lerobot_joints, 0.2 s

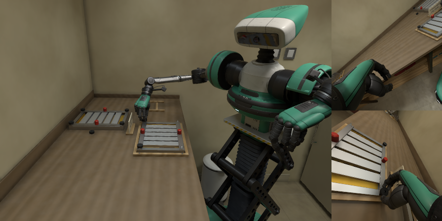R joints -43 61 44 102 99 -64 -54, 349 -485 51, 0 1 -100, 78 62 1, 19, tips 14 28 124, 24 63 125, 7 62 124, -10 40 61, -21 40 54. L joints 70 115 -46 136 114 -62 -2, 327 309 284, -1 0 -100, -88 48 1, 16, tips 15 -31 125, 23 -61 126, 7 -62 126, -10 -40 66, -21 -39 59. Torso joints 301. Base. Camera 844 551 573, -49 -79 -38, -86 52 3
{"right_j1.pos": -42.7, "right_j2.pos": 61.5, "right_j3.pos": 44.4, "right_j4.pos": 102.1, "right_j5.pos": 99.4, "right_j6.pos": -64.0, "right_j7.pos": -53.8, "right_grip.pos": 20, "right_thumb_x.pos": 13.7, "right_thumb_y.pos": 28.1, "right_thumb_z.pos": 124.0, "right_index_x.pos": 24.1, "right_index_y.pos": 62.6, "right_index_z.pos": 124.8, "right_middle_x.pos": 6.6, "right_middle_y.pos": 62.2, "right_middle_z.pos": 124.3, "right_ring_x.pos": -9.8, "right_ring_y.pos": 40.1, "right_ring_z.pos": 60.6, "right_little_x.pos": -20.8, "right_little_y.pos": 39.6, "right_little_z.pos": 54.4, "left_j1.pos": 70.1, "left_j2.pos": 114.6, "left_j3.pos": -45.7, "left_j4.pos": 136.1, "left_j5.pos": 114.5, "left_j6.pos": -61.7, "left_j7.pos": -1.7, "left_grip.pos": 16, "left_thumb_x.pos": 15.5, "left_thumb_y.pos": -31.2, "left_thumb_z.pos": 124.8, "left_index_x.pos": 23.3, "left_index_y.pos": -61.5, "left_index_z.pos": 125.7, "left_middle_x.pos": 6.7, "left_middle_y.pos": -62.0, "left_middle_z.pos": 125.6, "left_ring_x.pos": -10.0, "left_ring_y.pos": -40.1, "left_ring_z.pos": 65.9, "left_little_x.pos": -21.5, "left_little_y.pos": -39.2, "left_little_z.pos": 59.1, "t1.pos": 301.5, "forward.pos": 0.0, "left.pos": 0.0, "turn_left.pos": 0.0}

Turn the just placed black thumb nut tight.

{"right_j1.pos": -50.3, "right_j2.pos": 55.9, "right_j3.pos": 49.6, "right_j4.pos": 113.9, "right_j5.pos": 80.0, "right_j6.pos": -53.5, "right_j7.pos": -18.7, "right_grip.pos": 5, "right_thumb_x.pos": 16.2, "right_thumb_y.pos": 45.4, "right_thumb_z.pos": 119.3, "right_index_x.pos": 22.9, "right_index_y.pos": 56.0, "right_index_z.pos": 123.1, "right_middle_x.pos": 6.3, "right_middle_y.pos": 56.4, "right_middle_z.pos": 121.5, "right_ring_x.pos": -9.9, "right_ring_y.pos": 41.1, "right_ring_z.pos": 58.2, "right_little_x.pos": -20.7, "right_little_y.pos": 39.7, "right_little_z.pos": 52.8, "left_j1.pos": 70.2, "left_j2.pos": 114.6, "left_j3.pos": -45.6, "left_j4.pos": 136.0, "left_j5.pos": 114.6, "left_j6.pos": -61.8, "left_j7.pos": -1.8, "left_grip.pos": 16, "left_thumb_x.pos": 15.3, "left_thumb_y.pos": -31.4, "left_thumb_z.pos": 125.0, "left_index_x.pos": 23.3, "left_index_y.pos": -61.5, "left_index_z.pos": 125.7, "left_middle_x.pos": 6.7, "left_middle_y.pos": -62.0, "left_middle_z.pos": 125.7, "left_ring_x.pos": -10.0, "left_ring_y.pos": -40.0, "left_ring_z.pos": 65.9, "left_little_x.pos": -21.2, "left_little_y.pos": -39.2, "left_little_z.pos": 58.5, "t1.pos": 300.6, "forward.pos": 0.0, "left.pos": -0.1, "turn_left.pos": 0.0}
